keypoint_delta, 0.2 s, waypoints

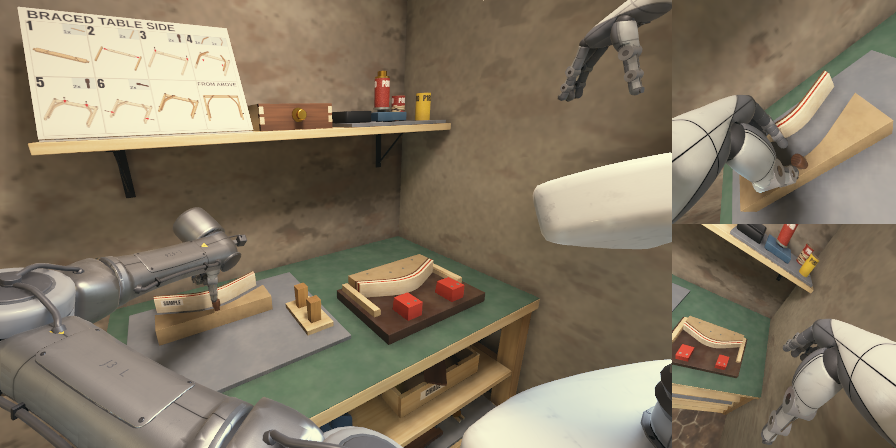R 476 -35 619, 0 100 0, -20 0 98, 104, tips 9 -10 133, 25 112 135, 7 113 135, -11 113 131. L -333 414 717, 0 100 0, 50 0 -87, 17, tips 15 -28 134, 16 -74 135, 7 -47 80, -11 -44 71. Base. Camera 525, -1 32 95, 100 3 0

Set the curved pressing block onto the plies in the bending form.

R500500500500500500500500500t500500500 L502500501503500496498500504t500500500i500500500m500499500r500500499 B500500500
